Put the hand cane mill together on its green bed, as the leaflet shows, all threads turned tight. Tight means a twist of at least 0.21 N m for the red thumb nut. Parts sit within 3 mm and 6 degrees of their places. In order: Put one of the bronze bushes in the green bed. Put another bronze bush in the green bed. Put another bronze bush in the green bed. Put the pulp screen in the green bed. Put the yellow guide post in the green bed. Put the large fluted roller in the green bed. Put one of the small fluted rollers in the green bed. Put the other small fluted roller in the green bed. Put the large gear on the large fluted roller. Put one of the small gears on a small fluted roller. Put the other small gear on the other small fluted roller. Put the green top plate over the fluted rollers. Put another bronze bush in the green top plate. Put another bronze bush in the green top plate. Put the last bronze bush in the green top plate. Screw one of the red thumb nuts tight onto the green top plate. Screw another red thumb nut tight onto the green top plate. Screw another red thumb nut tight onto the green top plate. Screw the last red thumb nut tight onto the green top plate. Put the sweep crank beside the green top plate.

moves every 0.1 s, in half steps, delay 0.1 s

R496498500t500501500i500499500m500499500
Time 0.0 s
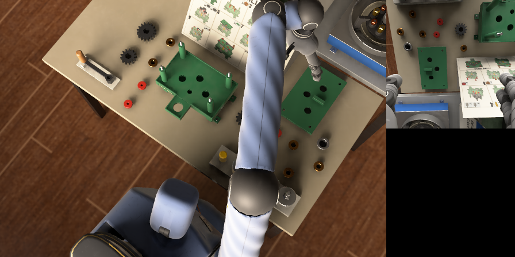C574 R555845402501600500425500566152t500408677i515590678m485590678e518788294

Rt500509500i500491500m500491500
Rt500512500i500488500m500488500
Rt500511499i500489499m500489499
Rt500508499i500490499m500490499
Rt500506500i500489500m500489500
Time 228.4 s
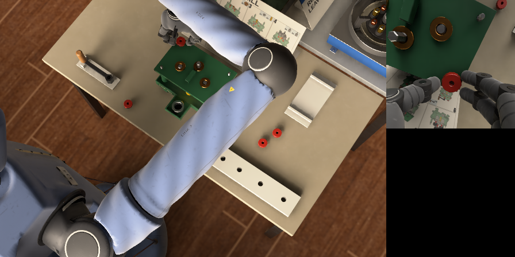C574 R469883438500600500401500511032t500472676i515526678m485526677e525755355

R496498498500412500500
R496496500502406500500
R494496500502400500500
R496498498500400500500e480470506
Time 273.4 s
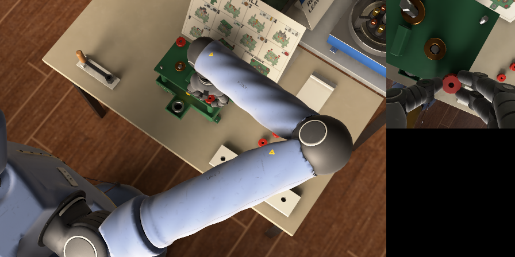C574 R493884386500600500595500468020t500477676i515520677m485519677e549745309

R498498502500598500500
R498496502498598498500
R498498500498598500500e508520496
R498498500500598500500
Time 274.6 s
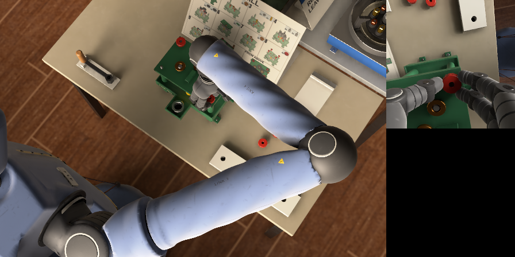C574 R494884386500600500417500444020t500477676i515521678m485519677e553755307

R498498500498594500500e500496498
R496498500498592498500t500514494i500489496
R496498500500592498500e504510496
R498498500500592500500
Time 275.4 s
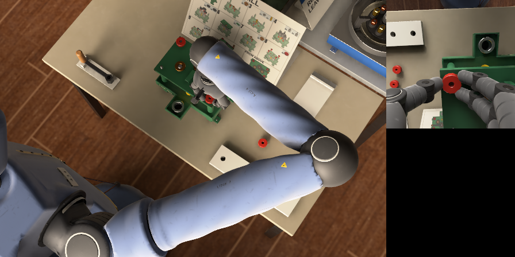C574 R494884386500600500438500578020t500477676i515520678m485519677e555759306

R496496500500594500500
R496496500500594500500
R498498500498594500500e504516498
R498496502498594500500
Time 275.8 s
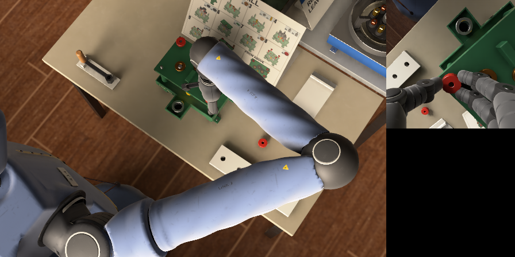C574 R494884385500600500495500600020t500477676i515520678m485518677e556762305

R496496502500574498500
R498498500500536498500
R498496502500508500500
R498496502
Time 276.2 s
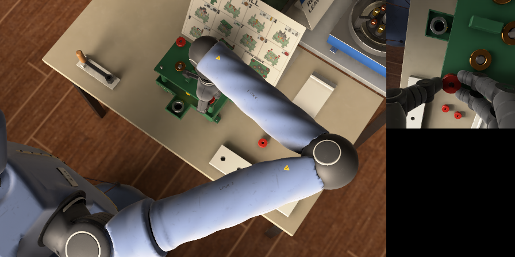C574 R494884385500600500545500589020t500476676i515520678m485518677e556764306

hold
Rt500508497i500494498m500495498
Rt500499500i500499500m500499500
R498494502500478500500t500499500i500501500m500501500e500492496
R498494500500440500500t500498500i500503500m500503500
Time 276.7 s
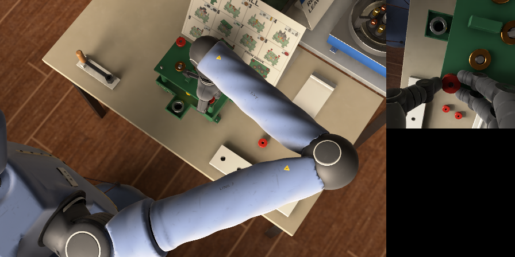C574 R494884386500600500545500589022t500475676i515520678m485518677e556764305

R498496500502414500500t500498500i500504500m500504500e498490496
R498498500502406500500
R498496500500406500500e498490498
R498498500500406500500i500502500m500503500
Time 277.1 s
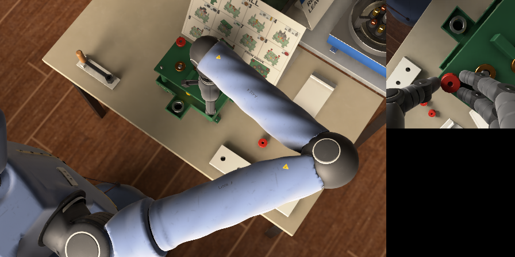C574 R494884386500600500482500598029t500472676i515524678m485522677e555760306

R498498502502406500500i500502500m500504501e496490500
R496498500502408500500i500502500
R496496500500408500500i500502500
R496498500500406498500m500502500e498492502
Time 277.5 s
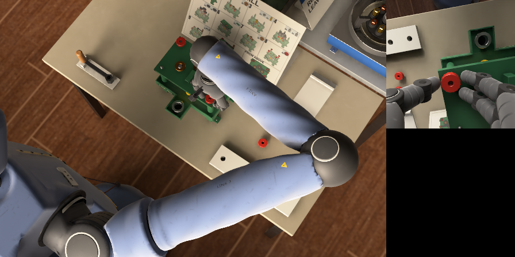C574 R494884386499600500428499570031t500472676i515526678m485525678e554758306

R498496502502404500500e494482500
R496496502500404500500m500501500
R496496500500404500500
R496498500502402500500e498492498
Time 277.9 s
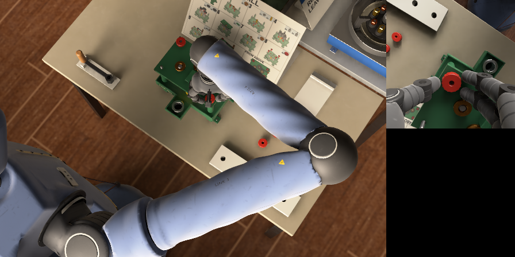C574 R494883386500600500400500505033t500472676i515527678m485527678e553755307

R496498500502402500500
R496496500500402500500e496488502
R496498498500402500500
R496498498502402500500e496486498
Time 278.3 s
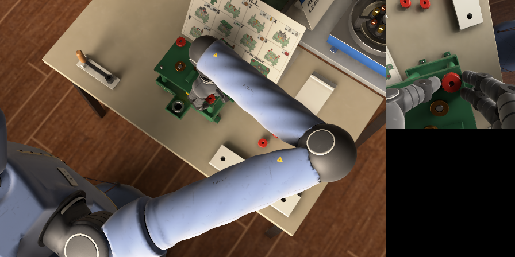C574 R494884386499600500429499430033t500472676i515527678m485527678e552751308

R496498500502402500500
R496496500500402500500
R496496498500402500500e494488502
R496496498502404500500
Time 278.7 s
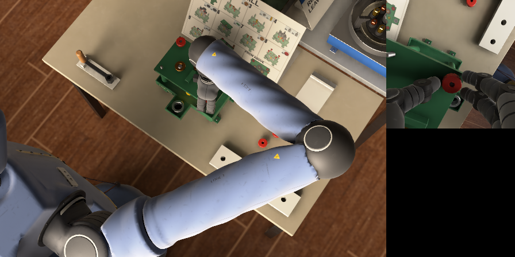C574 R493884386499600499485499401033t500472676i515527678m485527678e550749309

R496498498502404500500e494486500
R496498498502402500500
R496496498500402500500e494486502
R498498498500402500500
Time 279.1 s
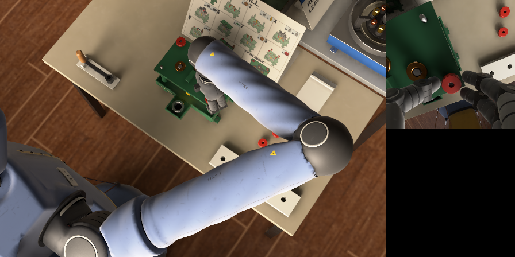C574 R493884386500600500563500422033t500472676i515527678m485527678e548744310

R498498500502402500500e494486502
R498496498502402500500
R498496498500402500500
R498498498500402500500e492488504
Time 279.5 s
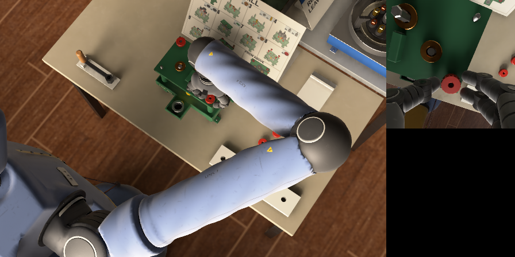C574 R493884386500600500599500485033t500472676i515527678m485527678e546741310

R498498500500402500500
R498496500502408500500e490484502
R496496500502440500500
R496498498500476500500
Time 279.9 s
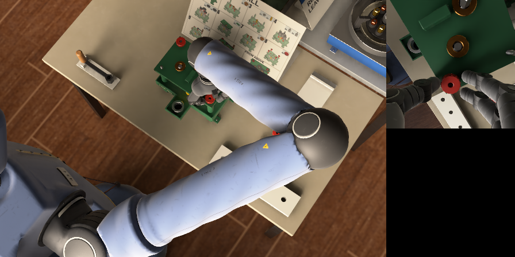C574 R494884386500600500586500551033t500472676i515527678m485527678e544736311

hold
hold
Rt500503500i500497500m500497500
Rt500505500i500495500m500496500e510514494
